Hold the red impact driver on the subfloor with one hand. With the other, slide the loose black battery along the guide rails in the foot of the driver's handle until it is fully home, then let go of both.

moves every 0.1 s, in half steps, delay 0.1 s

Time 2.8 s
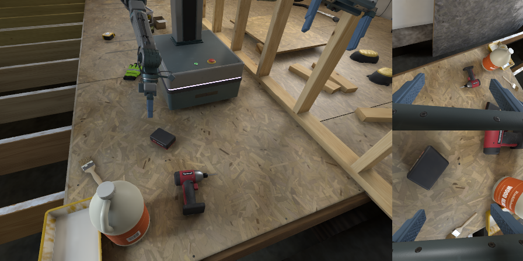C547 R457639406490593464512465407110e434559509 L580543369471577442406490533110e570537481

R543494502540566493500 L509474490487570430500
R544488504539568497500 L509476490489570430500
R541482503539566502500 L510478492491572431500
R539474504538566506500 L509478495495572434500
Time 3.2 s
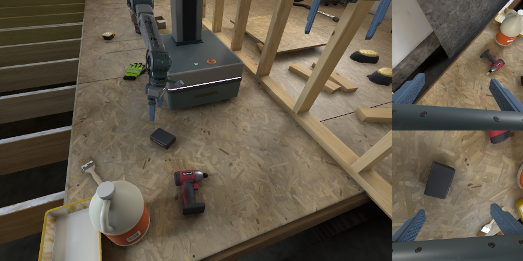C547 R463639407484598486480483403110e444560497 L582540368479582446424521561110e568533476

R535468503535560509500 L508480499498566439500
R528466503531552511500 L508482499500558449500
R522468503525540511500 L507488502501546460500
R516474503520528510500 L506490500500536470500
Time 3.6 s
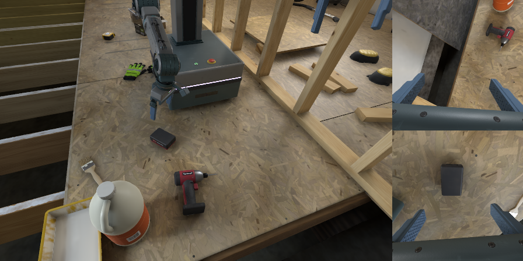C547 R468634407478597510451498413110e451558485 L583537367488587452460540582110e567530472

R510482503513518506500 L503492501500524481500
R504488501
hold
hold
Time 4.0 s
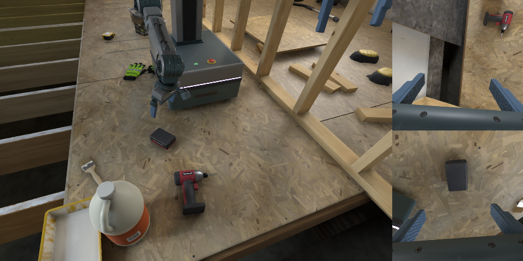C547 R469632407476596516446501416110e453557482 L583537367489587453469542585110e566529471

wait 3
L501496502
L501494504
R501496502
hold
hold
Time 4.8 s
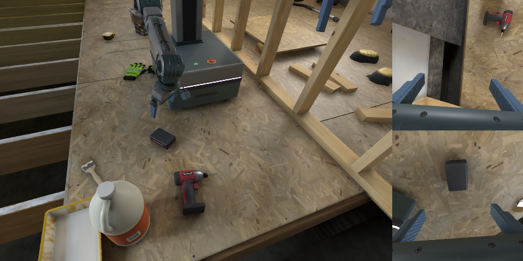C547 R469632407476596516446501416110e453557482 L583536368489587453469542585110e566529471

hold
R500498500
R500504500e501506497 L498506501e499506498
R500516500e501518497 L498518501e499518498
R500532500e501536497 L498534501e499534498
R500548500e501548497 L501548502e500548500
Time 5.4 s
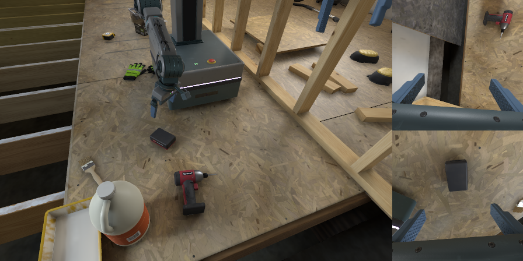C547 R469634407476596516446501416110e453559482 L583539368489587453469542585110e566531471

R500562500e503554495 L501562502e501558502
R500566500e503556495 L501564502e501560502
R500562500e503556495 L501562502e500558500
R500558500e501556497 L501556502e500556500
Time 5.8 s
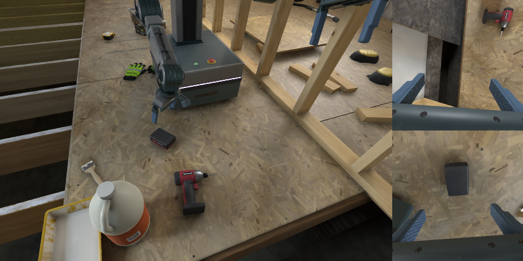C547 R469643407476596516446501416110e453568481 L583548368489587453469542585110e566540472

R500556500e501556497 L501554502e500556500
R500552500e502556499 L500552500e501554497
R500552500e502556499 L500552500e501554497
R499552503e500556500 L500552500e501554497
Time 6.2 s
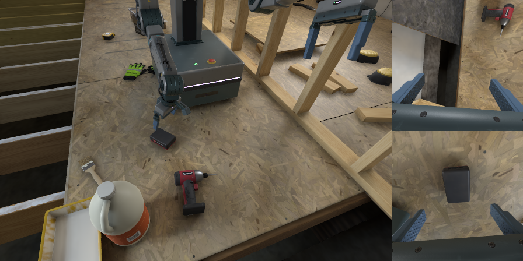C547 R469652407476596516446501416110e453577481 L583557368489587453469542585110e566549472

R499554503e500556500 L501552502e499554498
R499552503e500556500 L501552502e499554498
R500552500e501556497 L501552502e499554498
R500552500e501556497 L501552502e499554498
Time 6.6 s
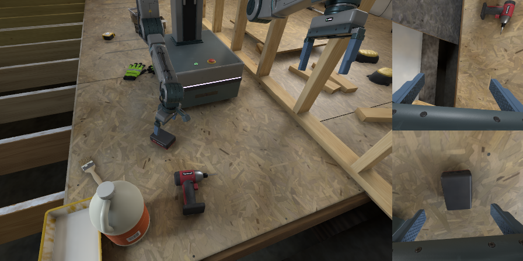C547 R469661407476596516446501416110e453586481 L583565368489587453469542585110e566558472

R500552500e501556497 L501552502e499554498
R500548500e502556499 L500548500e501554497
R500538500e501556502 L500540500e500550494
R500526500e500540500 L500524500e500534494
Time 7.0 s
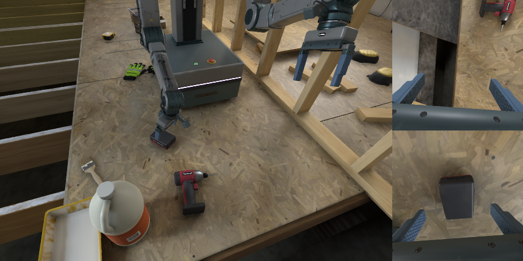C547 R469669407476596516446501416110e453594481 L583574368489587453469542585110e566566471

hold
hold
L499500503
hold
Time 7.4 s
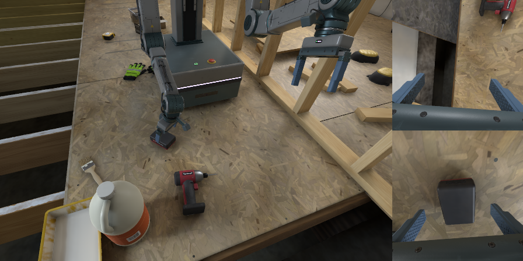C547 R469672407476596516446501416110e453597482 L583576368489587453469542585110e566568471

R500498500
hold
hold
R500510500
R500530500
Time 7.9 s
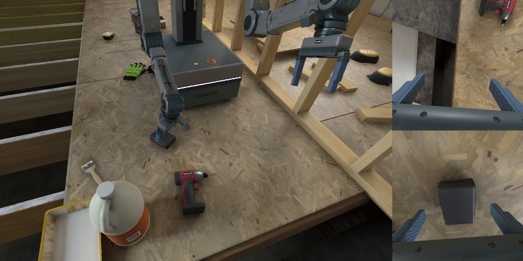C547 R469672407476596516446501416110e453597481 L583576368489587453469542585110e566569471

R501552502
R501568502498500501500
R501572502
R499568503
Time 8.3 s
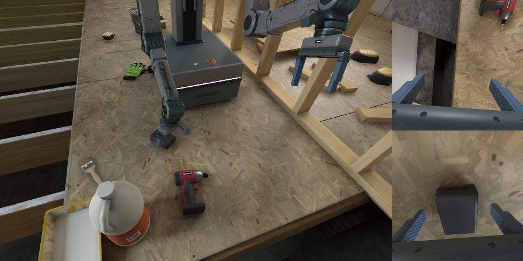C547 R469682408476596516446500416110e455596479 L583576368489587453469542585110e566569471

R498554501497500499500
R498538501
R498524501
hold
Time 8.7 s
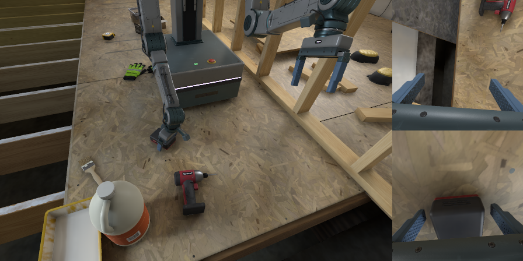C547 R469689408477596515446500416110e456596476 L583576368489587453469542585110e566569471

hold
R500498500500500500460
R500498500500500500460
R500498500500500500460
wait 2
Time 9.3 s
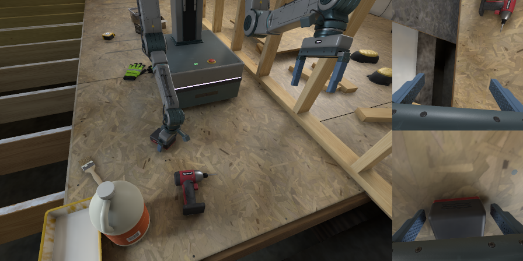C547 R469690408477596515446500416104e456595475 L583576368489587453469542585110e566569471

R500496500500500500460
R501496502500500500460
R500496500500500500490
R500496500500500500490
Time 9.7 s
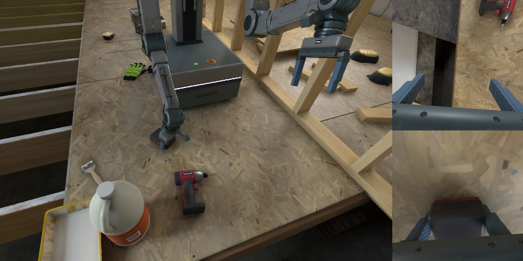C547 R469690408477596515446500416075e456595475 L583576368489587453469542585110e566569471

R500496500500500500490
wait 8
R502476499
R503456495
R501432478
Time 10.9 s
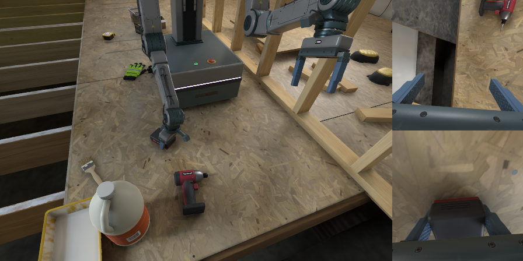C547 R469688408477596515446500416075e455596477 L583577368489587453469542585110e566569471

R501418460501500502500
R501406434
R501402415501498504500
R501398403
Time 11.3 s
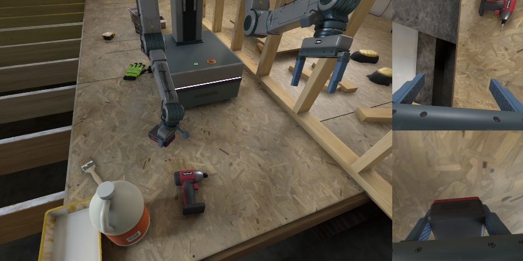C547 R469676399477596515446500416075e455595473 L583576368489587453469542585110e566569471

R500398401
R498396401
R496394402
R498390406
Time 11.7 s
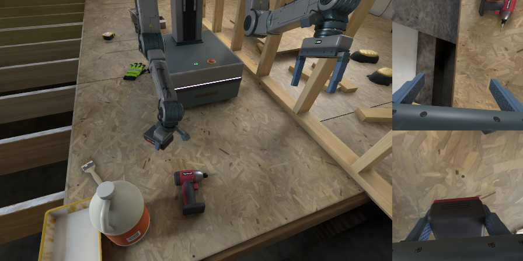C547 R469659382476596515447500415075e456590460 L583576368489587453469542585110e566569471

R496388408
R496384413
R495382417 L501496502
R495380422
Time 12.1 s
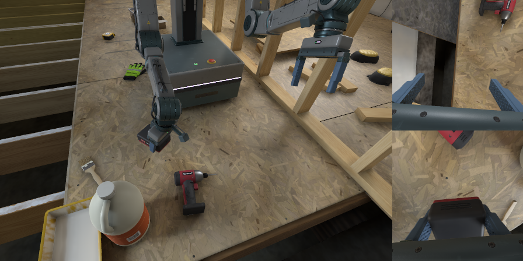C547 R469644370476596515447500415075e456583448 L583576368489587453469542585110e566569471

R495382428500502500500
R493392437
R495406449
R496426463
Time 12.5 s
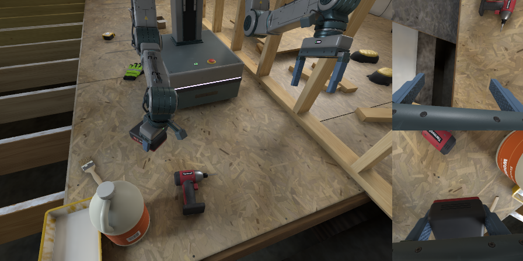C547 R468627358477596515446500416075e457576438 L583576368489587453469542585110e566569471

R497446473
R497464484
R497478492503500501500
R499488498
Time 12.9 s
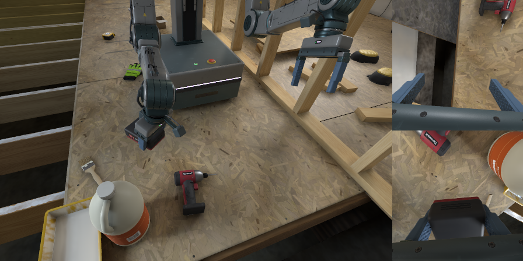C547 R467622356477596515446500416075e457573435 L583576368489587453469542585110e566569471

hold
hold
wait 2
R501496502e503504497 L501502502e499504498
R501506502e503514497 L501512502e499514498
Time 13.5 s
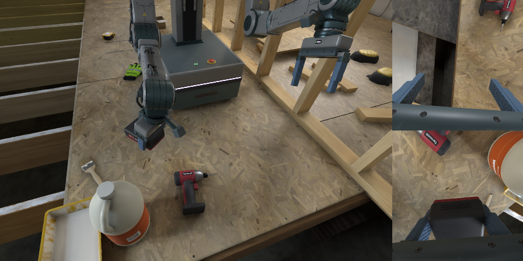C547 R467622356477596516446501416075e457573435 L583577368489587453469542585110e566569471

R501520502e503528497 L501526502e499528498
R500536500e503540497 L501540502e499542498
R500550500e503550497 L501554502e500552500
R500560500e503554497 L501566502e499560503
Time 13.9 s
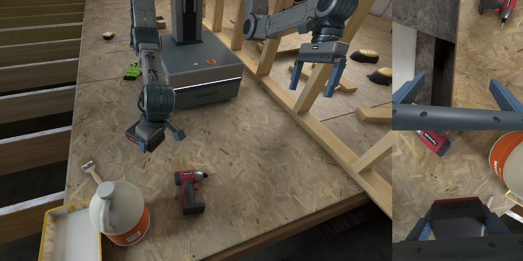C547 R467628356477596516446501416075e457578435 L583582368489588453469542585110e566574471

R500562500e504556499 L501566502e499560503
R501558502e504556499 L501562502e501560502
R501552502e504556499 L501556502e500558500
R501550502e501556497 L501554502e499556498
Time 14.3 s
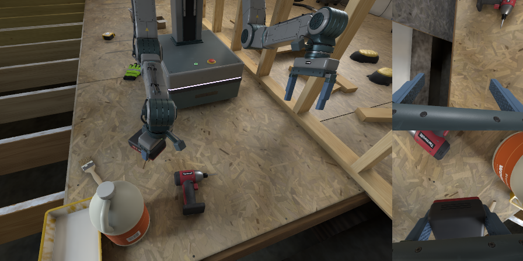C547 R467638356477596516446501416075e457587435 L583593368489588453469542585110e566584472

R500548500e501556497 L500552500e499556498
R500550500e503556497 L500552500e501556497
R500550500e503556497 L500554500e499558498
R500550500e501556497 L501556502e500558500
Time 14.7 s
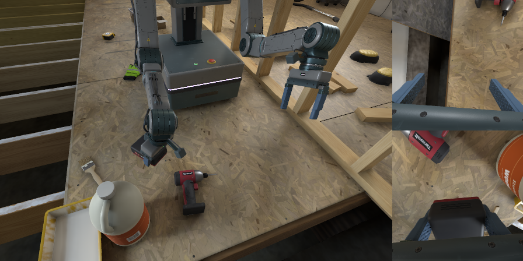C547 R467648356477596516446501416075e457597435 L583602368489587453469542585110e566593471

R500550500e501556497 L501556502e500558500
R500550500e501556497 L501556502e500558500
R500552500e501556497 L501556502e500558500
R500550500e501556497 L501554502e499556498
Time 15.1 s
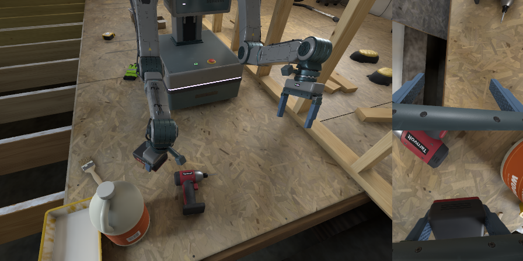C547 R467657356477596516446501416075e457606434 L583611368489587453469542585110e566602472

R501550502e502556499 L501554502e499556498
R501548502e502556499 L500552500e499556498
R501550502e502556499 L500554500e499556498
R500546500e501556497 L500550500e501556497
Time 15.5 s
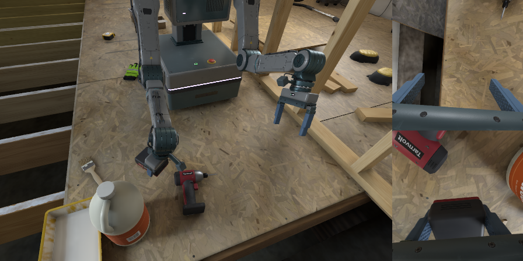C547 R467667356477596516446501416075e457615435 L583622368489587453469542585110e566611471

R500536500e501554497 L501540502e501552496
R500522500e501540497 L501526502e501538496
hold
hold
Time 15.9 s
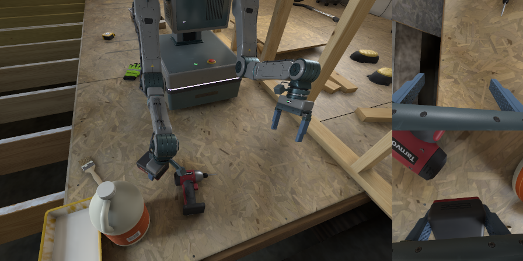C547 R467672356477596516446501416075e457622435 L583626368489587453469542585110e566618471

hold
hold
R515490493496506499500
R530486488490512495500
R550478479484520491500
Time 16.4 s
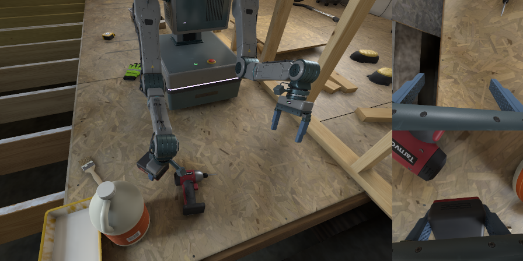C547 R468672355477596515445500416075e457622434 L583626368489587453469542585110e566619471

R566474476480526486500
R585468469476534481500
R601462468475540477500
R615456465473548471500
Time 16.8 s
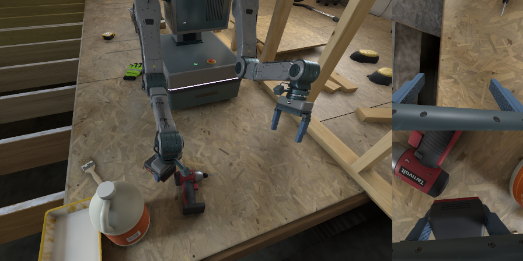C547 R479669351487599507433497426075e461621434 L583626368489587453469542585110e566619471

R624452466476554466500
R631450468479558463500
R632450472485558461500
R634450478490558459500
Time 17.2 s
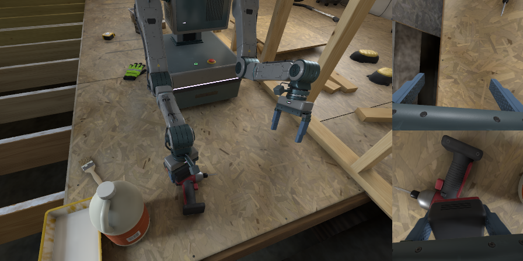C547 R498663346505600495415502448075e468620434 L583626368489587453469542585110e566619471

R631450483496558457500
R629452488502560455500
R626454493506560456500
R624458498512558456500
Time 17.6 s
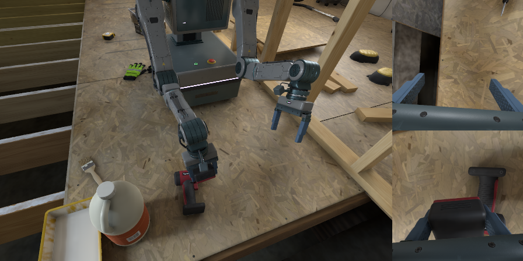C547 R518656343525596487405522477075e474618434 L583626368489587453469542585110e566619471

R623460502517556456500
R620464506521556457500
R618468511526556457500
R613474515530554458500
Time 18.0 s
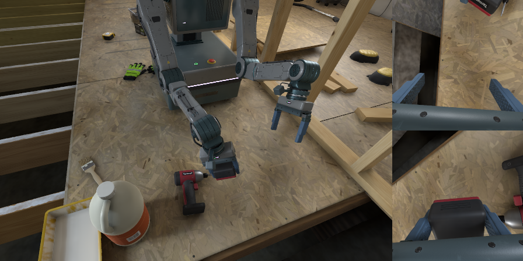C547 R537651343542589485411544509075e481615434 L583626368489587453469542585110e566619471

R610478518535552459500
R606480521538550462500
R605484523542550462500
R600488527543548466500
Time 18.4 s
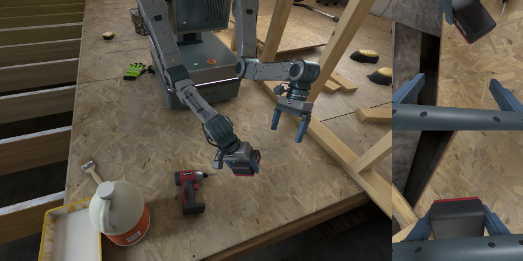C547 R554649346556581486429556542075e487613435 L583626368489587453469542585110e566619471

R594492529546546467500
R584496531543540473500
R574498530540536476500
R561498526535530480500
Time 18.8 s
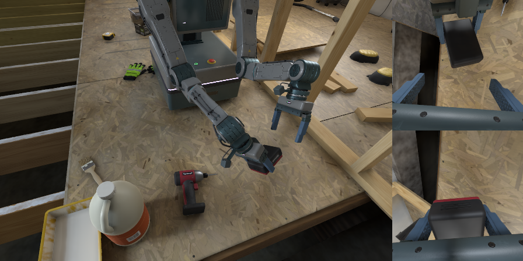C547 R570649350567574490454552572075e492611436 L583626368489587453469542585110e566619471

R548498522530524483500
R537498517523518488500
R525496513518512490500
hold
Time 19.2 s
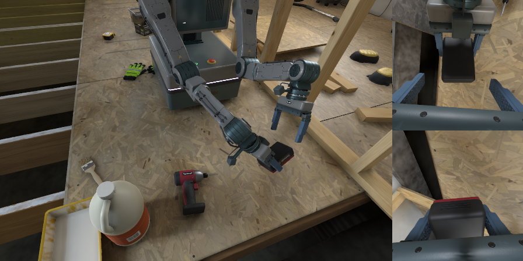C547 R577650353571570492466544583075e494609437 L583626368489587453469542585110e566619471

R506494504
hold
hold
hold
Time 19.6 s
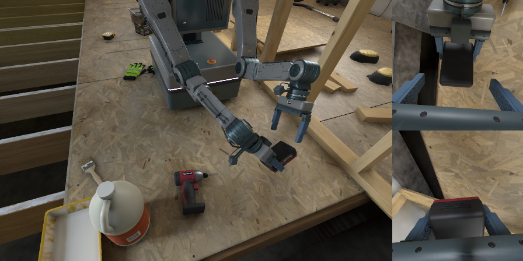C547 R578650354572569493468542585075e494609437 L583626368489587453469542585110e566619471

L499512492
R499492503501502496500 L499528484
L497546473
R498494501 L495558468499500503500
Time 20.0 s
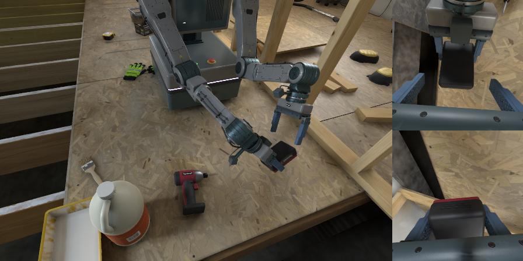C547 R578650354572569492469542585075e494610437 L583630366489588453469542585110e566618471

R500494500499500498500 L493564462
L493566462
R500492500 L492560465
L492550471
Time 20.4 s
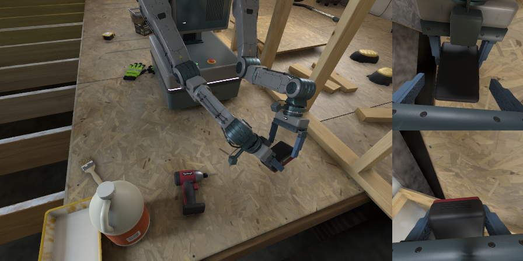C547 R578650354572568492469542585075e494610437 L582641360488587453469542585110e567617470

L493536479
L495524485
hold
L499504496
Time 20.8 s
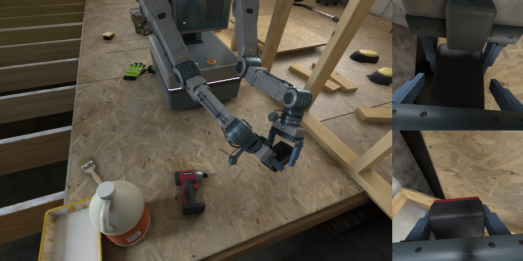C547 R578650354572569492469542585075e494610437 L582646357488587453469542585110e567616469

hold
L500498500500500500460
L500496500500500500460
L500496500500500500460
